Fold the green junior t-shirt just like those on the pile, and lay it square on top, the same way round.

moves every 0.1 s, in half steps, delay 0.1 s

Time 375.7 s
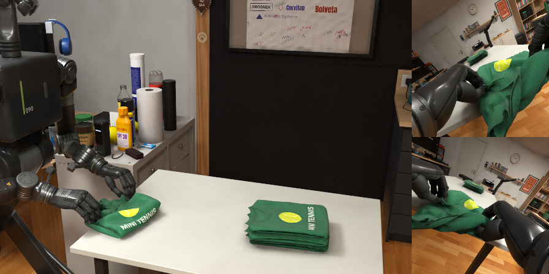C518 R410672579554583513582450472004t517542622i520562626m504561626r487554622l472555609e301638531 L430672609542584464421553532000t518453621i522441626m504445624r487449622l472446610e355654704

L503486501499500503500
L501476502500500504500
L501472502501500506500
L501470502501500506500
L500468500500500504500
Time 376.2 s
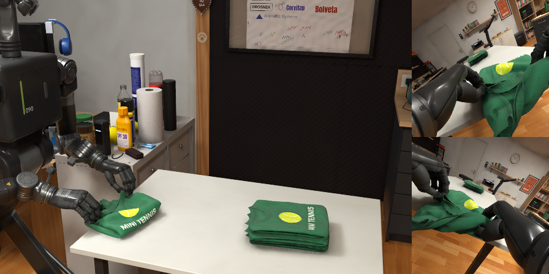C518 R410672579554583513582450472004t517542622i520562626m504561626r487554622l472555609e301638531 L429667610539585464420550532000t518452621i522441626m505445624r487449622l473447610e356654704

L498470501500500504500
L499474503500500504500e515500500
L501480502500500504500
hold
hold
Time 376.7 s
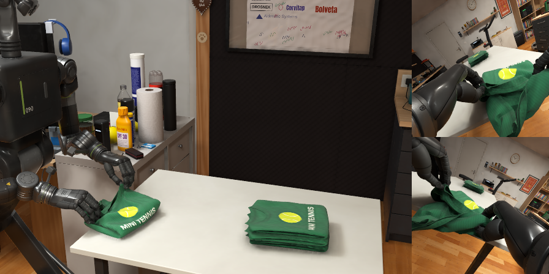C518 R410672579554583513582450472004t517542622i520562626m504561626r487554622l472555609e301638531 L429661610536586464418547532000t518452621i522441626m505446624r487449622l473447610e360654704

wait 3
R504500500499500498500t501518492i500484494m500491496
R504498500498500496500t500515494i500486496m500491497
R504498498498502495500t500510496i500489496m500493497r500501500l500502500
R504498498498502495500t499499500i500495498m500498498r500505500l500506500
R504498498498500496500t498491502i501501499m500502499r500508500l499509500
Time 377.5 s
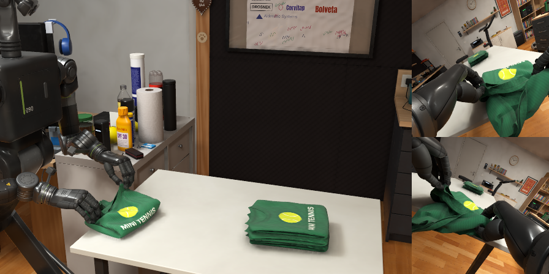C518 R410672578557581511580447472005t517541622i520561626m504560626r487555622l472556609e300639533 L429661610536586464418547532000t518452621i522441626m505446624r487449622l473447610e360654704

R504496498498500496500t498492502i501501500m500501500l500506500
R504496498498500496500t498489501i501505500m500505500r500508500l500507500
R504498500498500495500i500503500m500503499r500503500l501503500
R504498500t499490500i500506500m500506500r500506500l501506500
R504496500498500496500t500498500i500502500m500502500r500502500l500503500
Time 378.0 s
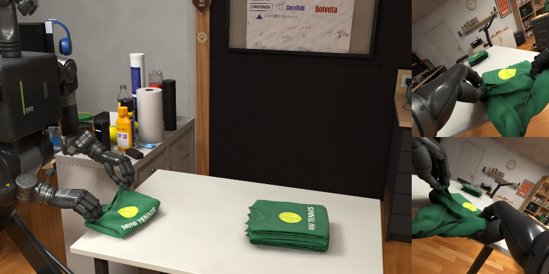C518 R411671578560579510579444473022t515528625i521565625m504565625r487565622l472567609e299639533 L429661610536586464418547532000t518452621i522441626m505446624r487449622l473447610e360654704

R504496498498500496500t500497500i500505500m500505500r500506500l500506500
R502498499498500495500t501500500i500503500m500503500r500503500l500503500
R503496501t501496500i500506500m500506500r500506500l500506500
R504496500500500496500t500498500i500502500m500502500r500502500l500502500
R504496500500500496500t500494500i500506500m500506500r500506500l500506500
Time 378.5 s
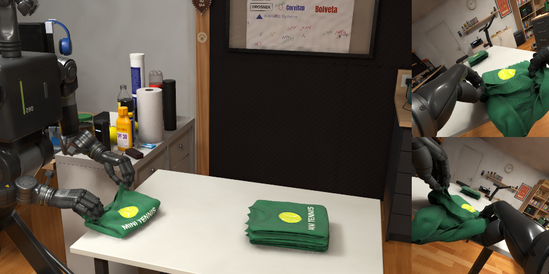C518 R411670578563577509576441474034t515523625i521571625m504571625r487571622l472573609e298639535 L429661610536586464418547532000t518452621i522441626m505446624r487449622l473447610e360654704

R502500499498500495500t500498500i500502500m500502500r500502500l500502500
R491504500498500495500t500496500i500504500m500504500r500504500l500504500e488496503
R479508503498500495500t500498500m500502500l500502500e477492503
R471510504498500495500t500497500m500502500r500503500l500503500
R471510504498500495500i500502500m500502500
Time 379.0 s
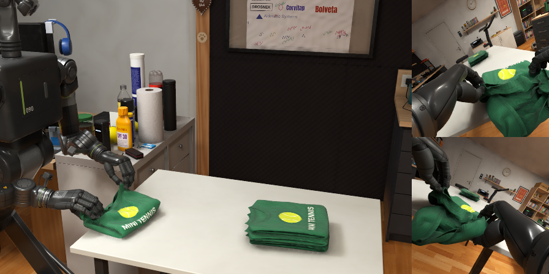C518 R409671578566574508573437475045t515517625i521577625m504577625r487577622l472579609e295639536 L429661610536586464418547532000t518452621i522441626m505446624r487449622l473447610e360654704

R469510505498500495500m500501500
R467508504498500495500
R460504504
R456502504
R459502505
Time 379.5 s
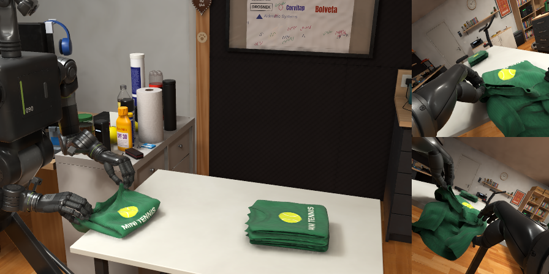C518 R399673579570571507570433476048t515516625i521578625m504578625r487579622l472581609e286634537 L429661610536586464418547532000t518452621i522441626m505446624r487449622l473447610e360654704

R467500504
R483494501502500504500
R496488500503500507500
R503478501504500509500
R504468500504500509500
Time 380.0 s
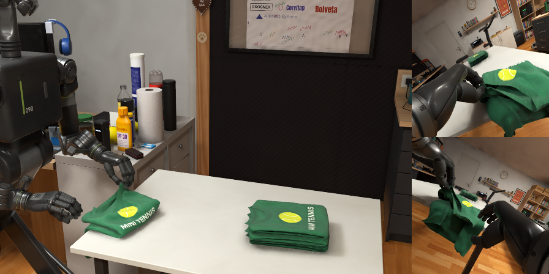C518 R392672579568573507572435475048t515516625i521578625m504578625r487579622l472581609e283630535 L429661610536586464418547532000t518452621i522441626m505446624r487449622l473447610e360654704

R506462499502500510500
R506460499501500508500
R504472500
R503488501501500502500
R503498501
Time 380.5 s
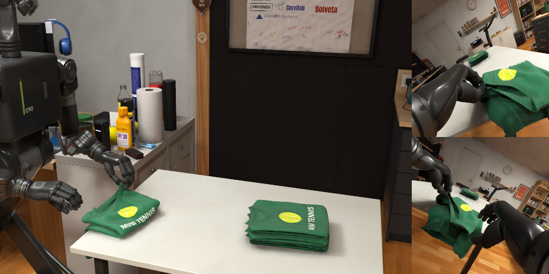C518 R393664579563577509576441474048t515516625i521578625m504578625r487579622l472581609e283629533 L429661610536586464418547532000t518452621i522441626m505446624r487449622l473447610e360654704

hold
hold
hold
hold
hold
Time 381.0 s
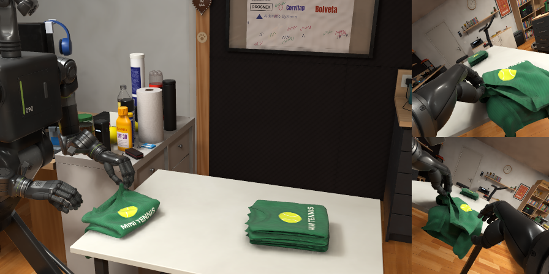C518 R393664579563577509576441474048t515516625i521578625m504578625r487579622l472581609e283629533 L429661610536586464418547532000t518452621i522441626m505446624r487449622l473447610e360654704

hold
hold
hold
hold
hold
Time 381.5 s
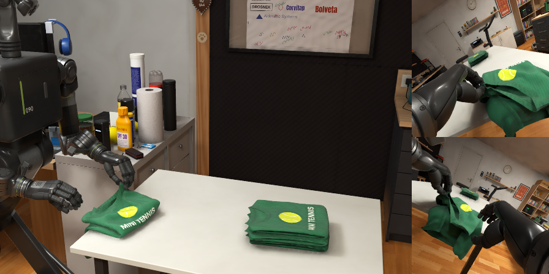C518 R393664579563577509576441474048t515516625i521578625m504578625r487579622l472581609e283629533 L429661610536586464418547532000t518452621i522441626m505446624r487449622l473447610e360654704

hold
hold
hold
hold
hold
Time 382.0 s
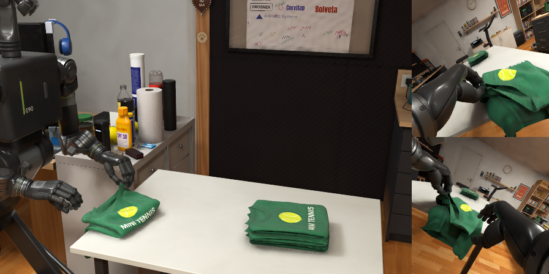C518 R393664579563577509576441474048t515516625i521578625m504578625r487579622l472581609e283629533 L429661610536586464418547532000t518452621i522441626m505446624r487449622l473447610e360654704

hold
hold
R502508499498500495500
R502518499494500487500t500499500
R501522502495500483500
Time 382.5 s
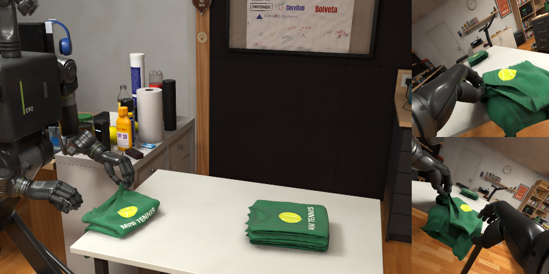C518 R393665579565575508575439474048t515516625i521578625m504578625r487579622l472581609e282629534 L429661610536586464418547532000t518452621i522441626m505446624r487449622l473447610e360654704

R500520504495500483500
R501522502495500483500
R503522501494500481500m500501500r500501500l500501500
R503520501494500481500
R503518503494500481500
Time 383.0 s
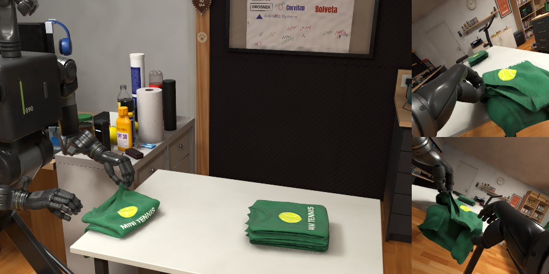C518 R393670579577564505563426478049t515515625i521578625m504579625r487579622l472581609e283632538 L429661610536586464418547532000t518452621i522441626m505446624r487449622l473447610e360654704

R503518503491500480500
R506516504491500480500i500501500
R508514503495500483500
R512510501496500486500
R524508500497500493500
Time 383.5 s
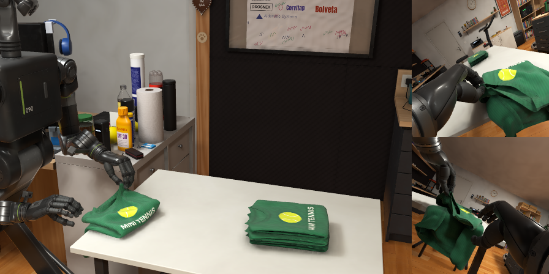C518 R395674580587550501549415483049t515515625i521579625m504579625r487579622l472582609e288637539 L429661610536586464418547532000t518452621i522441626m505446624r487449622l473447610e360654704

R538506496
R550504493
R552500494
R536488497
R515474500
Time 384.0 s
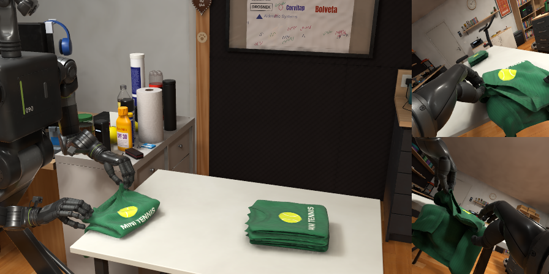C518 R404675579588548500547413484049t515515625i521579625m504579625r487579622l472582609e293641541 L429661610536586464418547532000t518452621i522441626m505446624r487449622l473447610e360654704

R504470500
R504476500t500501500i500498500m500498500r500499500l500499500
R504482500t500505500m500499500r500495500l500494500
R505486502t500502500m500498500r500498500l500499500
R505488502t500503500i499498500r500495500l500495500
